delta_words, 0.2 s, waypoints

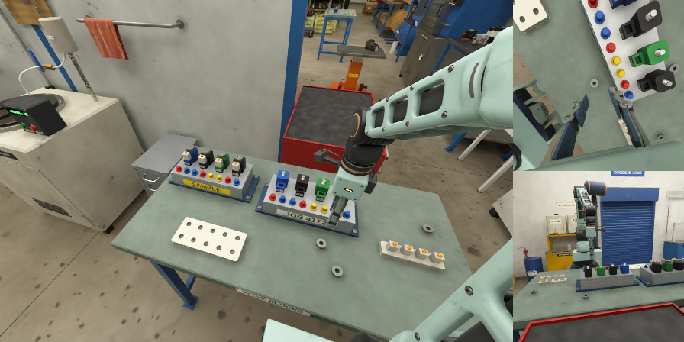R 216 485 332, 0 100 0, 44 0 90, 48. Base. Head 17 44. Camera 639, 0 69 72, 100 0 0

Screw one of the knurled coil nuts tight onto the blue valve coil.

R left 4 down 38 near 7 ccw 22 B500500500
